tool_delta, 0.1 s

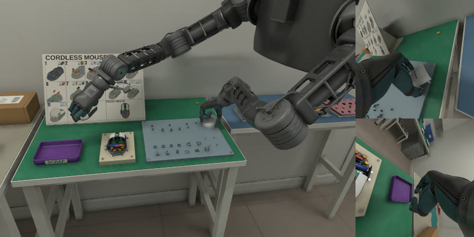R -332 476 795, -52 84 13, -31 -5 -95, 4, tips 17 33 106, 18 61 108, 6 44 74, -10 40 66. L 166 570 966, 0 100 0, 84 0 -55, 37, tips 15 -12 125, 15 -83 126, 7 -44 69, -10 -41 61. Base. Camera 587, 2 50 87, 100 -5 0

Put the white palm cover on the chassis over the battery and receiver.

R500500500500500500499t500499500i500500500m500500500r500500500 L500500496500500500485t500497500i500503500m500500500r500500500 B500500500
